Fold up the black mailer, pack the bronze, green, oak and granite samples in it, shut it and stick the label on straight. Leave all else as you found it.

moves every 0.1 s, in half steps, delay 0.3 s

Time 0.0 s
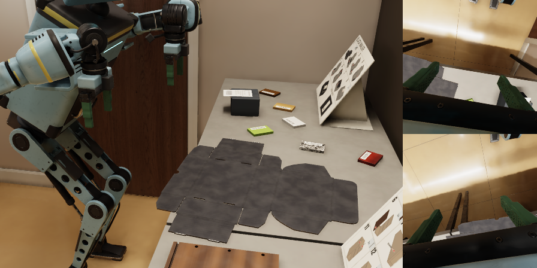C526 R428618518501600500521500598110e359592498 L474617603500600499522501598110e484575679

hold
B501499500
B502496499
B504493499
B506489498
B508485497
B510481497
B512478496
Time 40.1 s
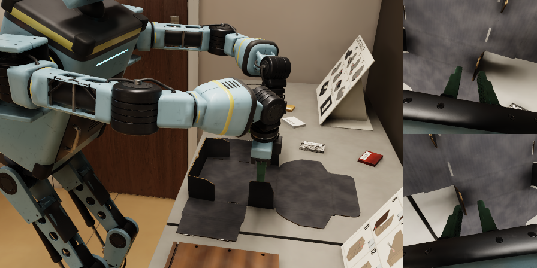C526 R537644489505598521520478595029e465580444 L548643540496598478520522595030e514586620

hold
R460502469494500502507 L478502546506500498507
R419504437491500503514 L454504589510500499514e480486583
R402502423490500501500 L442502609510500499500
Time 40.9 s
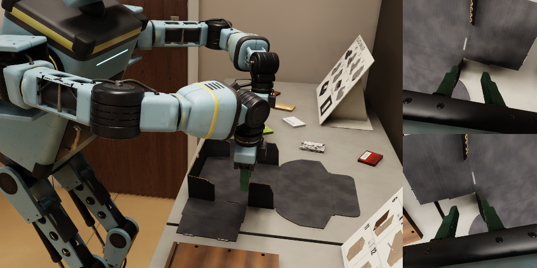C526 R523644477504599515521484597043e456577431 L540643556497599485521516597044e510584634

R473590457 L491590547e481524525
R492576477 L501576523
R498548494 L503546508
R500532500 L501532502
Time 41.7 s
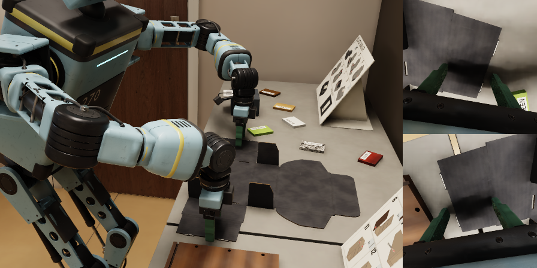C526 R506665460502600509521491597079e442584418 L531664579498600491521509597080e500590651

R498506511 L496506489
R497502522 L493502479
R500502530 L490500472
R502500525e509496508 L492502475
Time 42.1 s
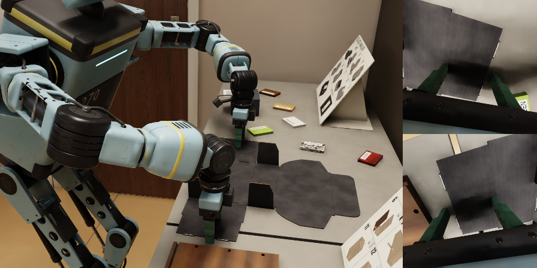C526 R506666460502600507521493598079e443584419 L531665579499600492521508598080e501590651

R501500516
L495500485
R501494516 L495494485
R501486516 L495486485
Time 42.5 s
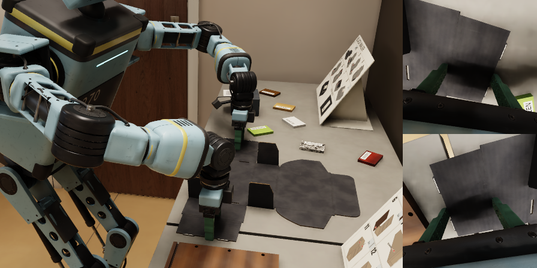C526 R506666463501600506521494598081e445583420 L530665576499600493520507598082e502591649

R504474518 L496474482
R503468522 L495466480
R505462528 L495462474
R507460533 L493460468
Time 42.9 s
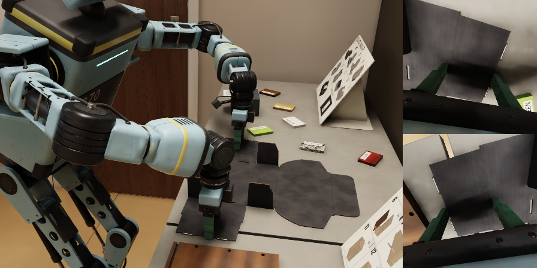C526 R506665463501600506521494598081e445583420 L530664576499600494520506598082e502590649

R507466540 L493464462
R508470544 L492470456
R509480545 L491478455
R508488542 L492486458
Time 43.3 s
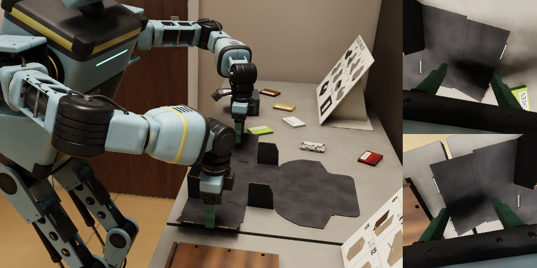C526 R506657465501600506521494597082e445579420 L530656574499600494520506598082e503587648

R503494514 L497494486
R494502483 L506502519
R489526455e468510473 L512526547
R487548443e468520475 L511548557
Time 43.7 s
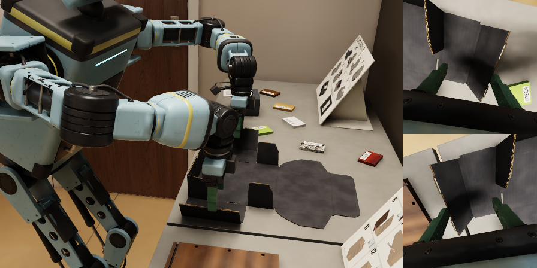C526 R507650472501600505521494598080e448576423 L528649567499600494520506598081e506585643

R490564457e480530484 L507564544
R495566479e495532498 L503566520e494518506
R501546497e503522503 L501546502
R503522509e509510508 L499520490
